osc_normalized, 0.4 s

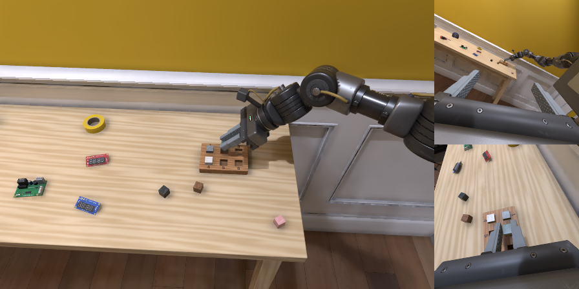R 443 -757 57, 71 0 -70, 0 -100 0, 19. L 451 114 268, 5 -100 -7, -97 -7 22, 110. Camera 444 -229 672, 3 -64 -76, -100 -5 1

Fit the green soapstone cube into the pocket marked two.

[0.001, -0.004, -0.028, 0.000, 0.000, 0.000, 1.00, 0.000, 0.000, 0.000, 0.000, 0.000, 0.000, -1.00]
